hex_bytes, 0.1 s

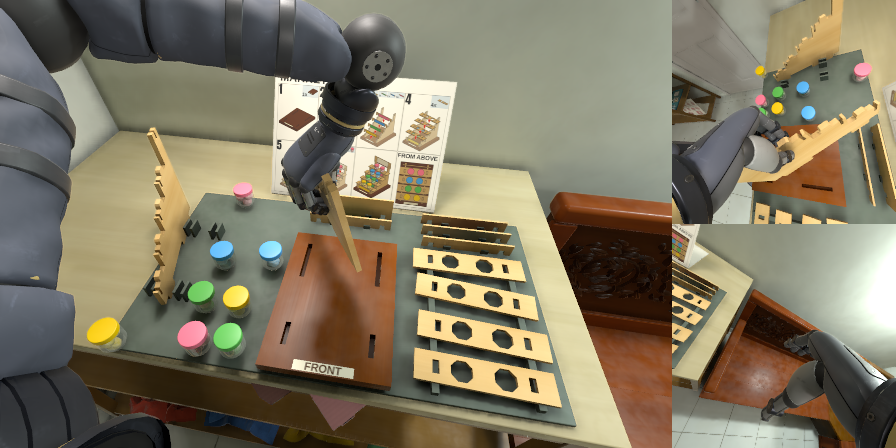R 554 227 71, 0 100 0, 38 0 93, 96, tips 15 -12 123, 21 106 124, 4 106 125, -13 107 122, -28 104 102. L -23 340 397, 21 96 19, 92 -26 30, 4, tips 15 -36 125, 20 -55 126, 4 -55 125, -12 -54 122, -28 -53 108. Base. Head 22 46. Camera 1374, 0 72 69, 100 0 0

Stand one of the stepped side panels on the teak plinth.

8008008008008008000008008008008008008008008008008008008008008008007D57CD80E843859657FFF800800800800800800800800800800800800800800800800800800800800
